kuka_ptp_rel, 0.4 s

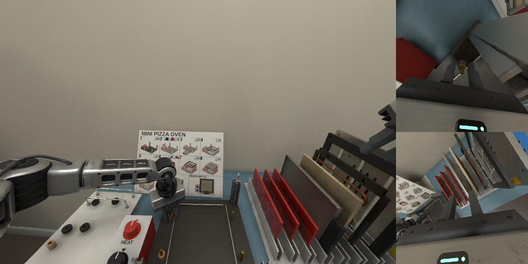R joints 148 82 -114 114 -83 95 -123, 396 -380 1219, 45 0 -89, -38 -91 -19, 30. L joints 83 31 -102 91 -97 75 -87, 460 122 892, 0 0 -100, 51 -86 0, 28. Torso joints 463. Base. Head 2 23. Camera 132 4 1372, 92 4 -40, 4 -100 0

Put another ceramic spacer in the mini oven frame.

R: PTP_REL {A1 0.08, A2 -0.11, A3 0.07, A4 -0.17, A5 0.11, A6 0.12, A7 -0.05}
L: PTP_REL {A1 3.48, A2 0.42, A3 -0.94, A4 1.50, A5 2.74, A6 0.79, A7 0.40}
SET_torso({t1 -1.2})
